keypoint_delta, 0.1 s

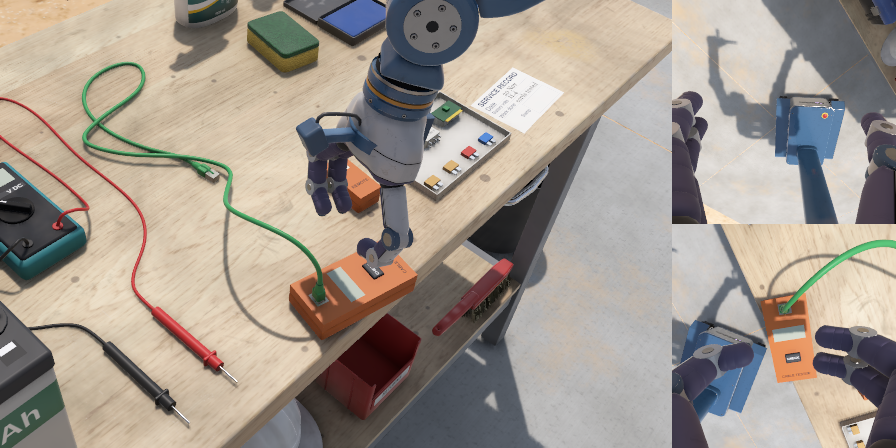R 64 546 503, -17 98 -13, -48 3 88, 45, tips 0 -32 130, 12 31 131, -12 30 131. L 77 448 -6, 0 100 0, -7 0 100, 126, tips 0 75 145, 12 -74 147, -12 -74 147. Camera 663, 7 73 68, 100 -10 0

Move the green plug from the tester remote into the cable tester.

R504477503504500497499501505t500500500i500500500m500500500 L500500500499500500499500500
